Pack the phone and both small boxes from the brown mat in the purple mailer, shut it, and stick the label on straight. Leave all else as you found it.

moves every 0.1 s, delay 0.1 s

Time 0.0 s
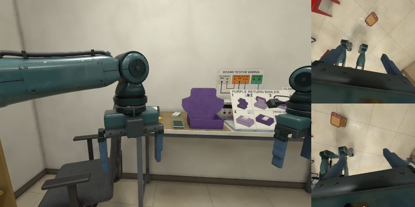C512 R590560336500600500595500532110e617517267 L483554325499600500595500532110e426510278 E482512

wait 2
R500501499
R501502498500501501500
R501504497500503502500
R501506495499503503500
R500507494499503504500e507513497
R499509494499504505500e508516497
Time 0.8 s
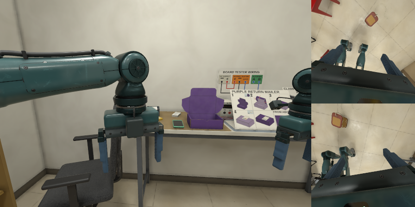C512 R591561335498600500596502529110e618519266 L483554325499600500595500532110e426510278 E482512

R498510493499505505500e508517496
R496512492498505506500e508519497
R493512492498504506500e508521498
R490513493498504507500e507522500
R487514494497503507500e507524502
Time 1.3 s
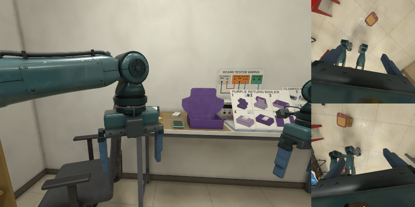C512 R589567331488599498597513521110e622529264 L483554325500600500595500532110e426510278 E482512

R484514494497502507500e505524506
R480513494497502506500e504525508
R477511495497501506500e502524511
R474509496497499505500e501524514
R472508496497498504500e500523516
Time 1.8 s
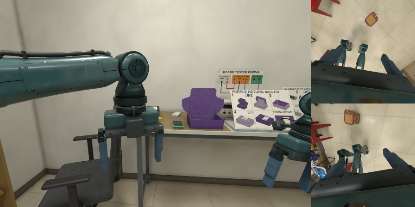C512 R579574328476597494595525516110e625541267 L483554325499600500595500532110e426510279 E482512

R470505495498498503500e498519518
R469503495498497502500e496514520
R469501495499496501500e495510522
R470499495499496500500
R472497494500496498500
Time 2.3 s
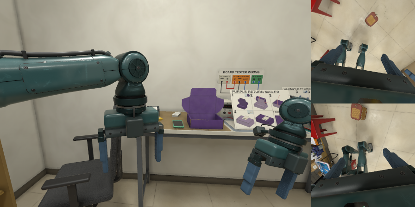C512 R564576326472595489593530520110e623550277 L483554325499600500595500532110e426510278 E482512

R474495493501496497500e490500523 Le500500500
R476494493502496496500e489495520
R477493493502496495500e489491520
R480493492503496493500e488489519
R485494493503498493500e490488515
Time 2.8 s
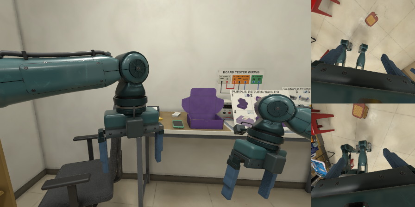C512 R550574323479597489593524527110e618550288 L483554325499600500595501532110e426510279 E482512

R488493494504498493500e491487513
R490494494503499494500e492486510
R492495495503499494500e493486508
R494495495504500494500e493487507
R496495496504500495500e494489505
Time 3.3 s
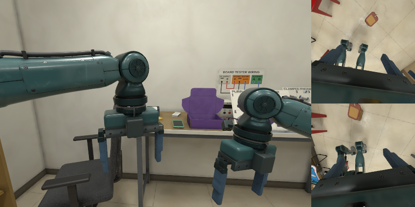C512 R544571319491599494595510531110e613543295 L483554325499600500595501532110e426510279 E482512

R497496497503500496500e494489504
R498497498502500496500e496491503
R499498498502500497500
R500499499501500498500
R500499499
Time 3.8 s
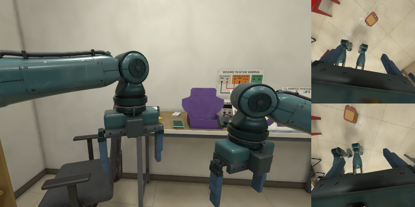C512 R543569318499600500595501531110e611538297 L483554325499600500595500532110e426510278 E482512

hold
hold
hold
R500498501 L500498500
R500492501e500490499 L500491500e500491500
R500484500e501482499 L500484500e500483500
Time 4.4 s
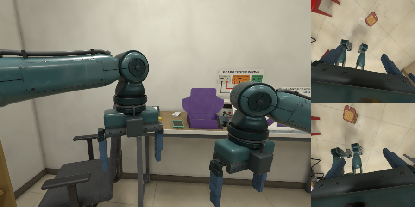C512 R543568318500600500595500531110e610538297 L483553325499600500595501532110e426510278 E482512

R500481499e501479499 L500481500e499480500
R500486500e501485500 L500486500e499485501
Le500493500
R500499500
hold
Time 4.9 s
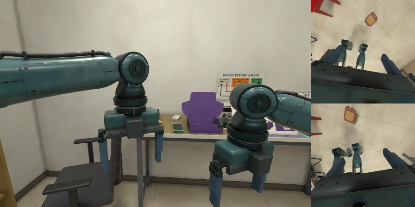C512 R543569318500600500595500531110e611537297 L483554325499600500595500532110e426510279 E482512

hold
R500499500
hold
B501499500
B502497500
B503494499
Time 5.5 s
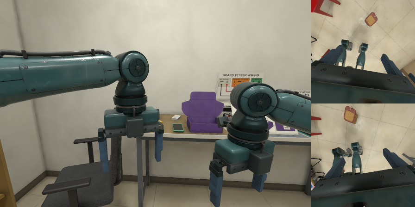C512 R543568318500600500595500531110e611537297 L483554325499600500595500532110e426510279 E482512

B504491499
B505489499
B506487499
B507485498
B509483498
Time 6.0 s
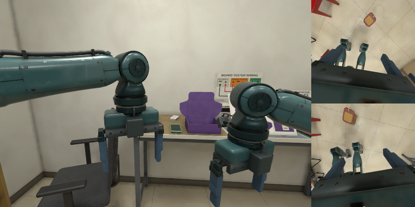C512 R543568318500600500595500531110e610537296 L483554325500600500595500532110e425510278 E482512

B510480498
B511478498
B512476497
B513474497
B514472497
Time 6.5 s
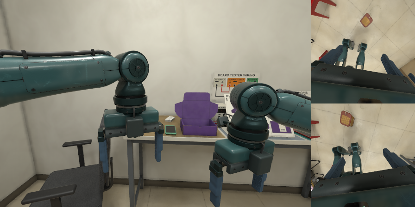C512 R543568318500600500595500531110e609537296 L483554325500600500595500532110e425510277 E482512

B515470497
B516469497
B516467497
B516466496
B517464496
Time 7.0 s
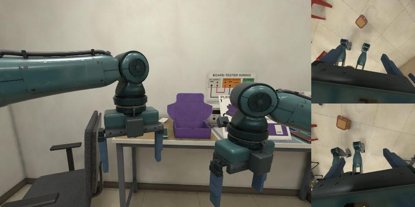C512 R543568318500600500595500531110e609537296 L483554325500600500595500532110e425510277 E482512

B519463496
B520462496
B520461496
B520460496
B519459496
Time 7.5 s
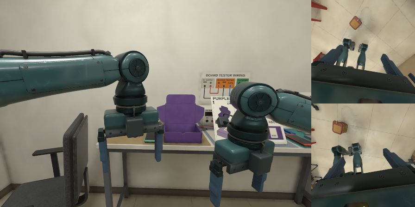C512 R543568318500600500595500531110e609537295 L483554325499600500595500532110e424510277 E482512

B520458496
B520458496
B521458495
B521458495
B521458495
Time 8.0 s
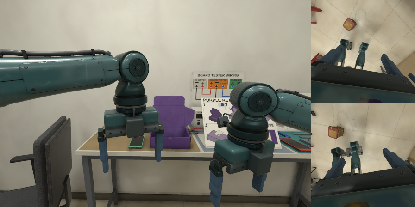C512 R543568318500600500595500531110e611537297 L483554325499600500595501532110e426510278 E482512

B521457496
B521458496
B521459496
B520460495
B520460496
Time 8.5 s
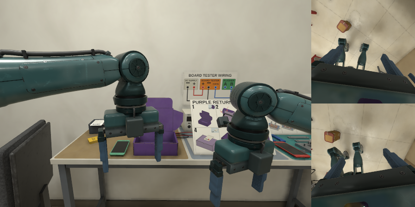C512 R543568318500600500595500531110e611537297 L483554325499600500595501532110e426510278 E482512

B519460496
B519461496
B518462496
B518465496
B518465496
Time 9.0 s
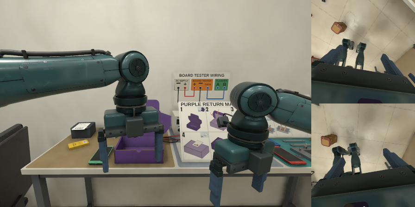C512 R543568318500600500595500531110e609537296 L483554325499600500595501532110e424510277 E482512

B517467496
B515468497
B514470497
B514472497
B514474497
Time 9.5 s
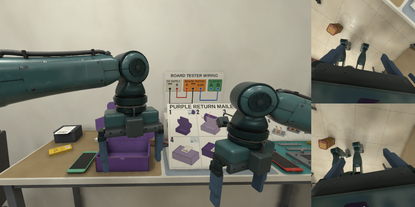C512 R543568318500600500595500531110e609537296 L483554325499600500595501532110e425510277 E482512

B512476498
B511478498
B510479498
B509482498
B508484498
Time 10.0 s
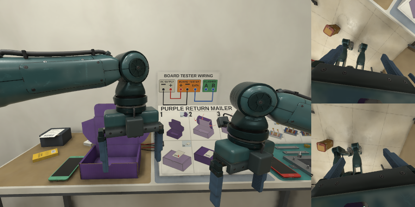C512 R543568318500600500595500531110e610537296 L483554325499600500595501532110e425510278 E482512

B507487498
B505489499
B504491499
B503494500
B502496500
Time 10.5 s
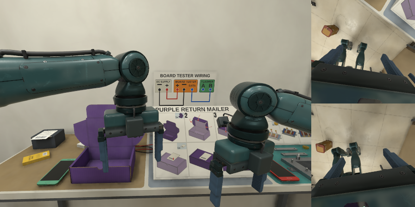C512 R543568318500600500595500531110e610537297 L483554325499600500595501532110e426510278 E482512

B502499500
B507502498
B518506495
B531509492
B543512489
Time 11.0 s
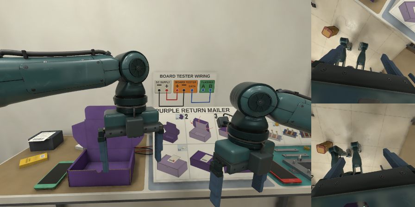C512 R542568318500600500595500531110e611537296 L483553325499600500595501532110e427510277 E482512

B552514487
B558516485
B562517484
B565518483
B564518483
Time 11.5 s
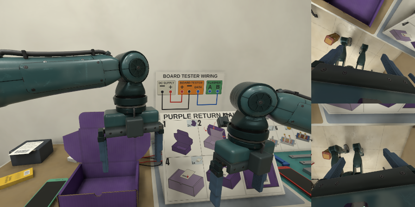C512 R543568318500600500595500531110e612537295 L483554325499600500595500532110e428510275 E482512

B560517484
B554515486
B546513488
B535510491
B523507494
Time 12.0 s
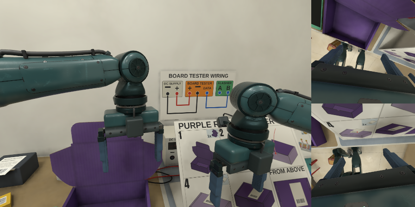C512 R543568318500600500595500531110e611537297 L483554325500600500595500532110e426510278 E482512

B511503497
hold
hold
hold
hold
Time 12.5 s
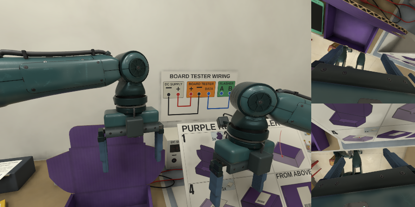C512 R543568318500600500595500531110e610537297 L483553325499600500595500532110e426510279 E482512

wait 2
E501501
E512514
E536542
E564574
E584597
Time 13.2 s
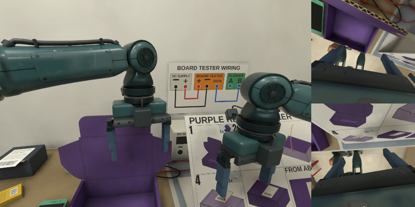C517 R549566314500600500597500524110e615535288 L490552326499600500597500525110e430508283 E486517

E585599
E567578
hold
hold
hold
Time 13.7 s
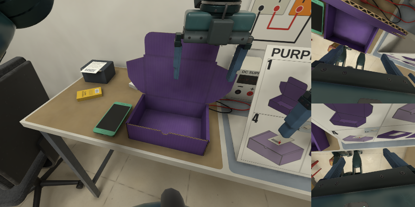C541 R575558292500600500599500489110e629527245 L524543323500600500599500490110e453499305 E506540

hold
hold
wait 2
R489499497500500500460 L489505503500501500494
R478499495500499500460 L477511506500502500500
R475498495500499500460 L463518510500503500500
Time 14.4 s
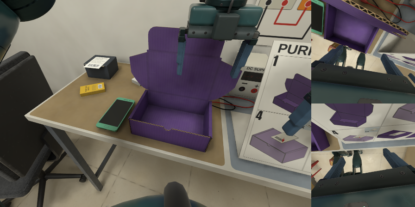C541 R574557291500600500599500488110e628526244 L524543324499600500599501488109e452499306 E507541

R479498496500500500460 L455521512500504500500
R488499497500500500460 L450524514500504500500e450512506
R495500499500500500467 L447525515499504500500e449513502
L447525514499505500500e451515499
L448525514500505500500e453517496
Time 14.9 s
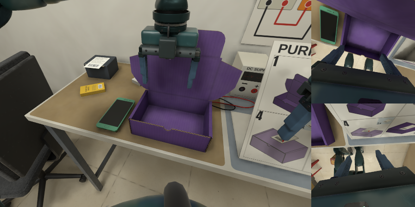C541 R566557289500600500599500489065e626522249 L501555330500600500598500481104e429505309 E507541

L448525515500504500500e454519494
L448525515500504500500e458519492
L450524514500504500500e460518489
L456521512500504500500
L467515509500503500500
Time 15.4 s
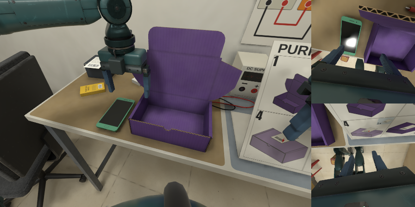C541 R566557289500600500599500488050e626522249 L474568337501600500596500473104e406515306 E507541

L476511506500502501500
L488506503
L496502501
L500500500500500500500
hold
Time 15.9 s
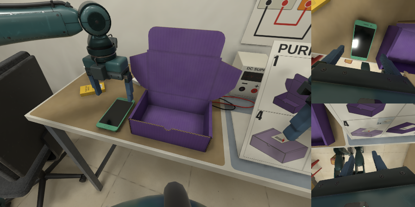C541 R566557289500600500599500488050e626522249 L463573340500600500595500470104e398519303 E507541

L500502500
L499514500
L497527500500499500500
L496535500
L497535500500499500500e497512502
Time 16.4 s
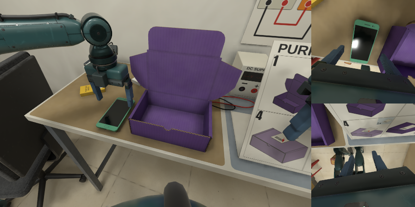C541 R566557289500600500599500488050e626522249 L462578340500600500596500471104e397521303 E507541

L499531500e499509502
L500524500
L500513500
L500505500
hold
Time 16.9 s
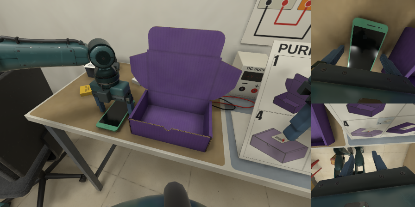C541 R566557289500600500599500488050e626522249 L462592340500600500596500471104e397526304 E507541

hold
L500500500500499500466
hold
hold
hold
hold
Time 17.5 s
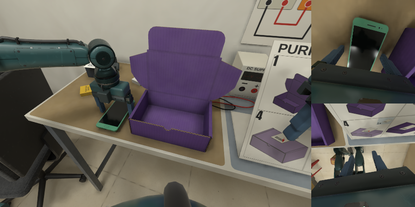C541 R566557289500600500599500488050e626522249 L462593340500600500596500472104e397527304 E507541

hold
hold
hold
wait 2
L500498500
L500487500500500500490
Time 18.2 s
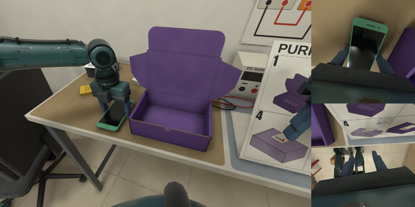C541 R566557289500600500599500488050e626522249 L462593340500600500596500472078e397527304 E507541

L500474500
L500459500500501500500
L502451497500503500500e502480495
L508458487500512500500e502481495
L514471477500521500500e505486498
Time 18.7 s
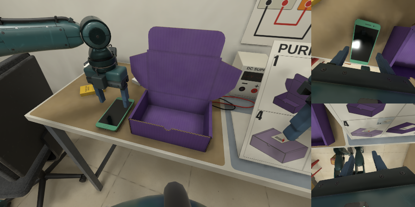C541 R566557289500600500599500488050e626522249 L462577340500600500596500471078e397521302 E507541

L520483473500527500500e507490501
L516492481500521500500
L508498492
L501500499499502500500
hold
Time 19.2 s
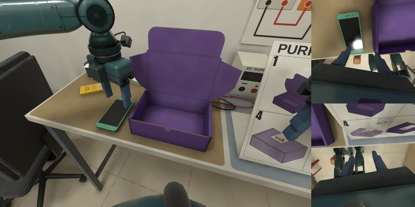C541 R566557289500600500599500488050e626522249 L469569330500600500581500441068e399516302 E507541

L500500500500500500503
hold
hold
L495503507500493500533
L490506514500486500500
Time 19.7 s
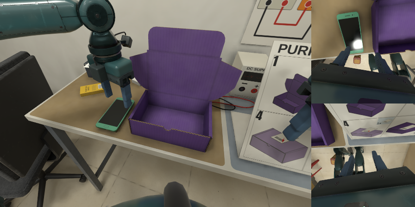C541 R566557289500600500599500488050e626522249 L469569330500600500580500441071e399516303 E507541

L485512520500480500500
L483517523500478500500
L487527518500483500500
L492535511500490500500
L497536504500496500500e499512503
